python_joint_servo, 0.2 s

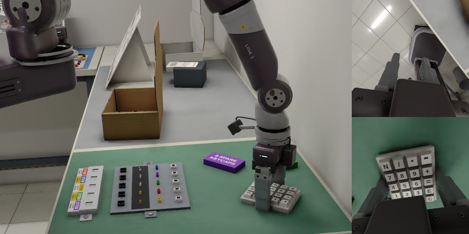R joints 49 65 19 71 0 25 23, 358 -528 12, 0 0 -100, -95 -31 0, 84. L joints 16 11 36 124 1 9 -16, 301 254 173, 0 0 -100, 0 -100 0, 39. Torso joints 796. Base. Camera -345 -1046 513, 61 71 -35, 74 -67 -4
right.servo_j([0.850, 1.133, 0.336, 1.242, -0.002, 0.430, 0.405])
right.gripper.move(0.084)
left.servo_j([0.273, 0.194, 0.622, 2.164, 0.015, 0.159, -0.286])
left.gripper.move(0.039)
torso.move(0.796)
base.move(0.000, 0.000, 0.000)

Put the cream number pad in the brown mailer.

right.servo_j([0.848, 1.128, 0.340, 1.247, -0.004, 0.419, 0.408])
right.gripper.move(0.079)
